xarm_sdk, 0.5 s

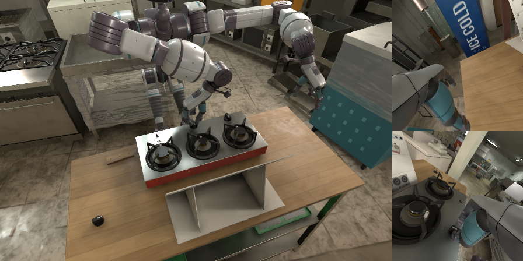R 589 -3 108, 0 -6 -100, -6 -100 6, 0, tips 22 43 152, 24 71 154, 9 55 79. L 688 525 159, 0 0 -100, -97 -25 0, 68, tips 22 2 153, 21 -118 154, 9 -54 93. Base. Camera 1336 -237 817, -68 22 -70, 33 94 -2
right.set_servo_cartesian([589.5, -3.4, 108.3, 176.6, -0.4, -3.5])
right.set_gripper_position(0)
right.move_thumb(21.8, 42.7, 152.4)
right.move_index(24.3, 71.1, 154.4)
right.move_middle(9.0, 55.1, 78.8)
left.set_servo_cartesian([688.0, 525.3, 159.1, 179.9, -0.1, -75.8])
left.set_gripper_position(486)
left.move_thumb(21.6, 2.5, 153.2)
left.move_index(21.3, -117.9, 154.4)
left.move_middle(8.7, -54.1, 92.6)
base.move(0.0, 0.0, 0.0)

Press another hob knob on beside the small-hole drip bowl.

right.set_servo_cartesian([589.8, -3.0, 89.7, 176.6, -0.4, -3.5])
right.move_thumb(23.2, 50.4, 150.4)
right.move_index(25.1, 63.9, 152.0)
right.move_middle(9.0, 55.1, 78.7)
left.set_servo_cartesian([688.1, 525.4, 159.0, 179.9, -0.1, -75.8])
left.move_thumb(21.7, 2.4, 153.2)
left.move_index(21.3, -118.1, 154.4)
left.move_middle(8.7, -54.1, 92.8)
base.move(0.0, -0.1, 0.0)
